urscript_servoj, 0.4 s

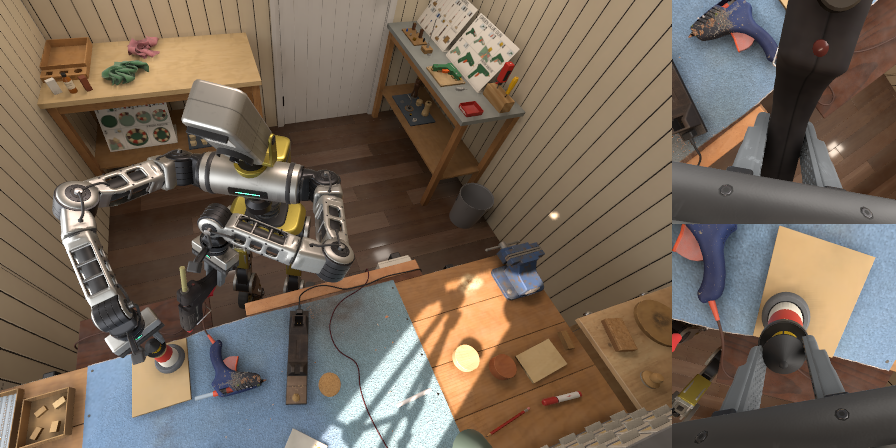R joints 117 29 -124 79 -61 71 -14, 534 -168 1066, 6 7 -100, 80 -60 0, 36. L joints 104 14 -73 107 94 -99 68, 368 -27 1178, 24 -12 -96, -44 -90 0, 28. Torso joints 471. Base. Camera 725 261 2030, -56 1 -83, -11 99 9
servoj([2.0352, 0.5007, -2.1671, 1.3822, -1.0688, 1.2330, -0.2386]) # right
rq_move(171) # right
servoj([1.8073, 0.2434, -1.2769, 1.8667, 1.6388, -1.7321, 1.1847]) # left
rq_move(189) # left
set_torso([0.471])
set_base([0.000, 0.000, 0.0000])

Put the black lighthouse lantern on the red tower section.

servoj([2.0073, 0.4940, -2.1779, 1.3855, -1.0921, 1.2005, -0.2282]) # right
rq_move(194) # right
servoj([1.8082, 0.2440, -1.2761, 1.8685, 1.6357, -1.7308, 1.1854]) # left
rq_move(255) # left
set_base([0.000, 0.000, -0.0002])
